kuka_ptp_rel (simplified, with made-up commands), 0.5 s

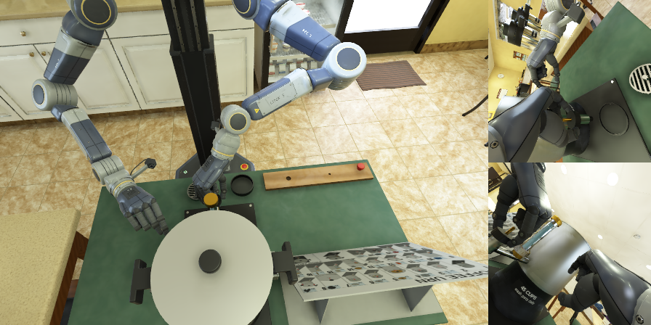R joints 63 43 -108 80 27 19 5, 570 -81 186, 68 41 -61, 40 50 77, 27, tips 15 18 124, 15 76 125, 6 43 74, -10 40 66, -22 39 60. L joints 41 68 -111 103 30 -42 12, 483 52 166, 39 16 -91, -39 92 0, 18, tips 15 -23 124, 15 -70 125, 7 -44 67, -10 -41 59, -22 -41 54. Torso joints 649. Base. Camera 830 113 807, -59 4 -81, 10 100 -2

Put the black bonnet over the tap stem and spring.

R: PTP_REL {A1 0.02, A2 0.00, A3 -0.07, A4 -0.11, A5 -0.01, A6 0.16, A7 0.03}
R: GRIP(26.5)
L: PTP_REL {A1 -8.29, A2 23.24, A3 -18.68, A4 -5.74, A5 31.16, A6 33.97, A7 -21.77}
L: GRIP(3.6)
